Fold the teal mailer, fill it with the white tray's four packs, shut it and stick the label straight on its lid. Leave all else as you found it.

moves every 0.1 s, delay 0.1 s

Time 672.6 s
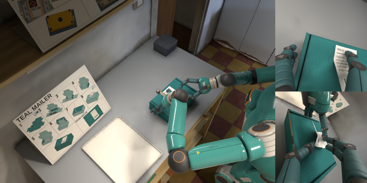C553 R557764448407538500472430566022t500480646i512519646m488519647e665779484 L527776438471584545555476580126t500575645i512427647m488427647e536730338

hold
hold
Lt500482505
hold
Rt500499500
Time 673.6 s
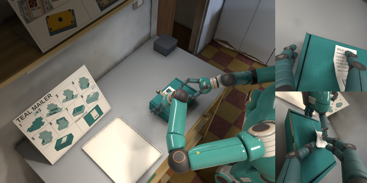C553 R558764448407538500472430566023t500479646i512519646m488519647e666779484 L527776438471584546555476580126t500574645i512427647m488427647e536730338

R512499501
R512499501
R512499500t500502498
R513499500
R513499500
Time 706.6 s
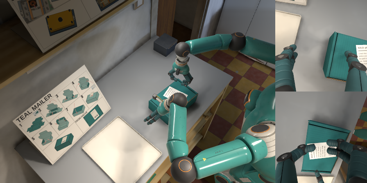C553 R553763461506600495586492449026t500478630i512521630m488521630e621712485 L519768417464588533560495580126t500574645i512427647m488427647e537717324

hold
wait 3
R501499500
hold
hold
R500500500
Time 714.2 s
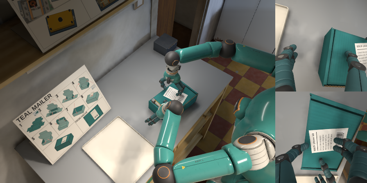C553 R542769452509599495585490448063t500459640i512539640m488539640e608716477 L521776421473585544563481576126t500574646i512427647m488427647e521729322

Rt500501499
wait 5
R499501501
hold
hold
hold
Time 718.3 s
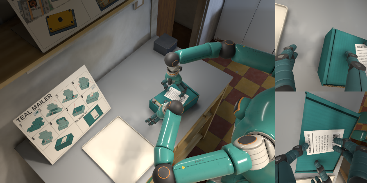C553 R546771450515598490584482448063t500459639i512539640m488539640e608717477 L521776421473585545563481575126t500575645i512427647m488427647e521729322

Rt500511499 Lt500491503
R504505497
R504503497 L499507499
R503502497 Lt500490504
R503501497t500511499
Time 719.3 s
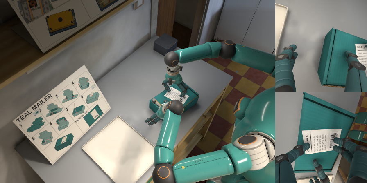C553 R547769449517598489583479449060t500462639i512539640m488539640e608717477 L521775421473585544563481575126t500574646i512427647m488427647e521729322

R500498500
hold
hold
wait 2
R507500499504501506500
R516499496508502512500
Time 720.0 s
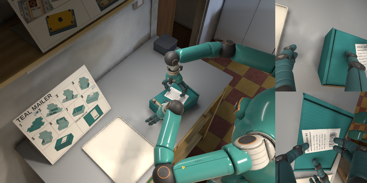C553 R547768449518598489583479449061t500460639i512539640m488539640e608716477 L521775421473585544563481575126t500574646i512427647m488427647e521729322

R520499495509503514500 Lt500490503
R518500495508503513500
R512504496505501508500 Lt500491503
R506508497502500504500
R502510498
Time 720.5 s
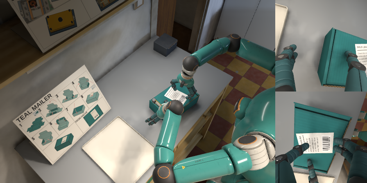C553 R556768446495600503583506445061t500460639i512539640m488539640e618717489 L521775421473585544563481575126t500574646i512427647m488427647e521729322

R501510500500500500500
R500507500
hold
hold
hold
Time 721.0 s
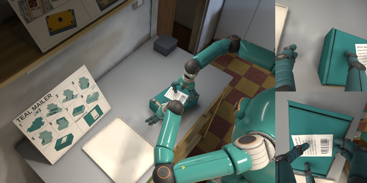C553 R556772446494600504583507444061t500460639i512539640m488539640e619719489 L521776421473585544563481575126t500575645i512427647m488427647e521729322

R499503501
R499504501
hold
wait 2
R499501501502500502500
R499502500503500504500
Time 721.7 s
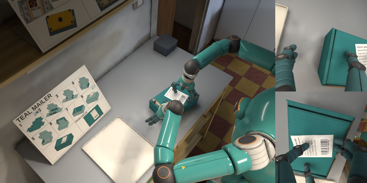C553 R556773446494600503583507444061t500460639i512539640m488539640e619720489 L521776421473585544563481575126t500575645i512427647m488427647e521729322

R500502500502500504500
hold
R499503501m500501500
hold
hold
R497503502
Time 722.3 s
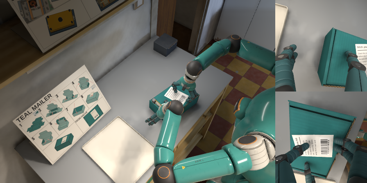C553 R556772446490599506583512445061t500460639i512539639m488538640e620719490 L521776421473585544563481575126t500575645i512427647m488427647e521729322

R496503503501501500500
R495503504
R495503504i500498501
R495503504i500497501
R495503504
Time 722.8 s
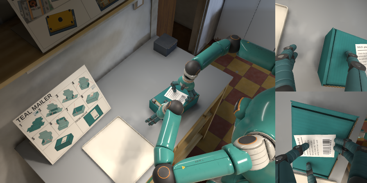C553 R555772447491599507582512444063t500460639i512541640m488540640e619719489 L521776421473585544563481575126t500575645i512427647m488427647e521729323

Ri500496501
hold
Ri500495501m500496501
Ri500494501
Rm500495500
R496504503i500493500
R495504504i500493500m500494500
R494503505i500492500
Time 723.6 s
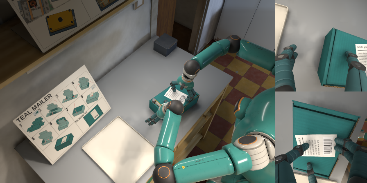C553 R554772447491599506582511444065t500460639i512542641m488542640e619719489 L521776421473585544563481576126t500575645i512427647m488427647e521729323

R494503505m500493499
Ri500491499m500492499
Rm500492499
Ri500491499
Rm500491499
Ri500491499 Lt500492503
R497502502m500491499
R498501501m500490499
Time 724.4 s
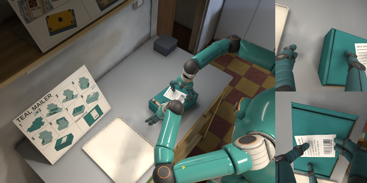C553 R554772448491599507583511445063t500460639i512540640m488541640e618719489 L521775421472585544562481576126t500574646i512427647m488427647e521729323

R498499501 Lt500492502
R497497501500500501500i500492498
R497495501m500492498 Lt500493502
R497494501i500494498
R497494501i500495498
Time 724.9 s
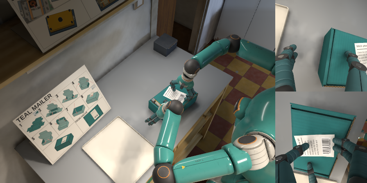C553 R554771448491599507583512445060t500460639i512536640m488538640e619719489 L521775421472585544562481576126t500574645i512427647m488427647e521729323

R497495501i500496499 Lt500493503
R497495501i500496499m500502501
R497495501i500496499m500506501
R498496500i500496499m500507501e500494500
Ri500497499
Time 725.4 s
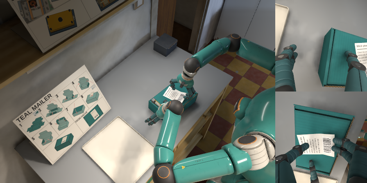C553 R554769448490599507583512445059t500460639i512537640m488536639e619717489 L521775421472585544562481576126t500574646i512427647m488427647e521729323

hold
hold
R498497501i500498499
R497494501i500499499
R497493501
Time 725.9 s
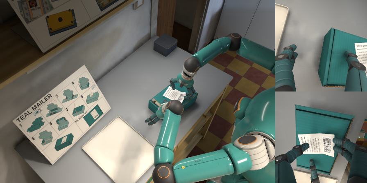C553 R553768448490599507583512445061t500460639i512537640m488539640e619716489 L521775421472585544562481576126t500574646i512427647m488427647e521729323

R498493501i500499499
R498493501
R498493502i500501499 Lt500493502
R498494502i500501500
R498495502i500502501
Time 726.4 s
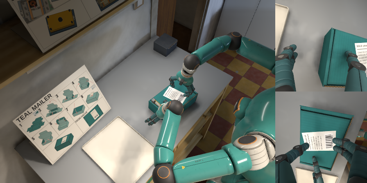C553 R552764449490599507582512445060t500460639i512537639m488539640e618714489 L521776421472585544562481576126t500574645i512427647m488427647e521729323

R497495502i500502501
R497495502 Lt500493503
R497496502
R497496502
hold
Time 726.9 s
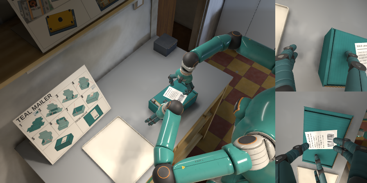C553 R551761450490599507582512445061t500460639i512538640m488539640e618712488 L521776421472585544562481576126t500575645i512427647m488427647e521729323

R499499501
hold
hold
R505507499500499500500
R509514498500498500500
R511517498500498500500
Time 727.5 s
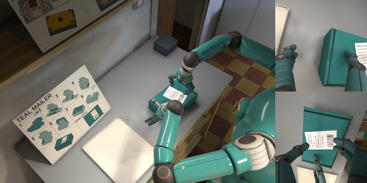C553 R552763449490599507583512446061t500460639i512538640m488539640e618712489 L521776421472585544562481576126t500575645i512427647m488427647e521729323

R511516498500498500500
R508515498500498500500
R504514499
R501512500
R500511501
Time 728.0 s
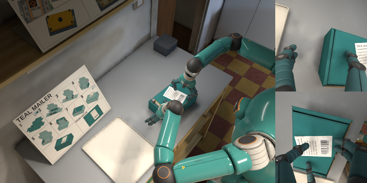C553 R556771448489599507585512448061t500460639i512538640m488539640e621717491 L521776421472585544562481576126t500575645i512427647m488427647e521729322

R497507502
R495503503
R494503504
R493503504m500499501
Ri500498501
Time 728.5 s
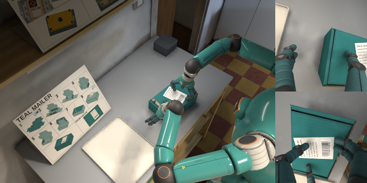C553 R555772449490599506585511448063t500460639i512541639m488540639e620719491 L521776421472585544562481576126t500575645i512427647m488427647e521729323

R497503503i500497501
hold
R498503502m500498501
Ri500496501
hold
Rm500497501
R499500502i500496501
R499496502
R498493502
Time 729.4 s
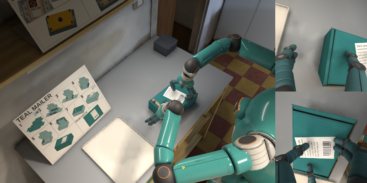C553 R555772449490599506585511448062t500460639i512540641m488539641e620718490 L521776421472585544562481576126t500575645i512427647m488427647e521729323

R497490502
R497491502i500501499m500500499
R497492502i500502499m500501499
R496493503
R495494503
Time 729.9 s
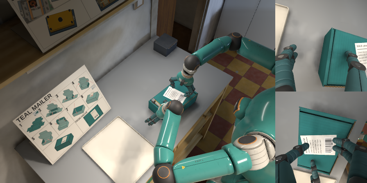C553 R553767450490599507584512448061t500460639i512538640m488538640e620716490 L521776421472585544562481576126t500575645i512427647m488427647e521729323

hold
R498499501
hold
hold
R506506496
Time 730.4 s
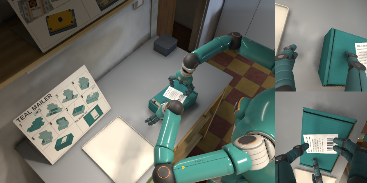C553 R552766451490599507585512448061t500460639i512539640m488539640e619715490 L521776421472585544562481576126t500575645i512427647m488427647e521729323

R510511492
R509514493
R505513496
R502511499
R499508501
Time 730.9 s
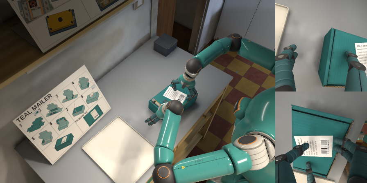C553 R556771448489599507585512448061t500460639i512539640m488539640e620718491 L521776421472585544562481576126t500574646i512427647m488427647e521729323

R496505503
R494503504
R493503504
R494503504
R495503504
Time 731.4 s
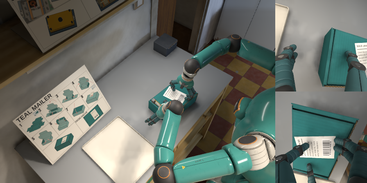C553 R554772449490599506585511448063t500460639i512540640m488540640e620719490 L521776421472585544562481576126t500574646i512427647m488427647e521729323

hold
Ri500496501m500496501
Ri500495501
Rm500495500
Ri500494500m500494500
Ri500493500
R498502502m500493500
R499499502i500492500
R498497502m500493500
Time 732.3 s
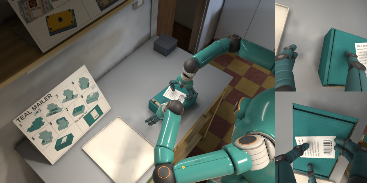C553 R554772449491599506585511448063t500460639i512541640m488541640e619719490 L521776421472585544562481576126t500574646i512427647m488427647e521729323

R497495502m500493499
R498495502i500498500m500498499
R500496501i500503500m500503500
R499496501i500504500
R499495501 Lt500494502
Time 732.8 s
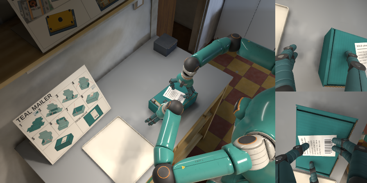C553 R553770450490599507585512448059t500460639i512536640m488537640e620717490 L521776421472585544562481576126t500574646i512427647m488427647e521729323

R498496501m500502500
R498496501
Lt500493502
hold
hold
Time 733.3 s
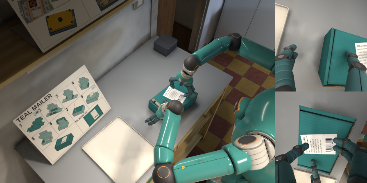C553 R553768450490599507585512448061t500460639i512538640m488539640e619716490 L520776421472585544562481576126t500575645i512427647m488427647e521729323

R505502496503500505500 Lt500493503
R509504492507500510500
R509507493506500510500
R505510496503500506500e504502504 Lt500492503
R501509499
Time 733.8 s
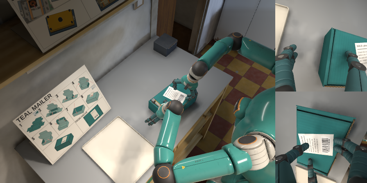C553 R556770447478596514582526449062t500460639i512538640m488539640e622717492 L521776421472585544562481576126t500575645i512427647m488427647e521729323

R497506502
R495503503500500500500
R494503503
R494503504
R494503504
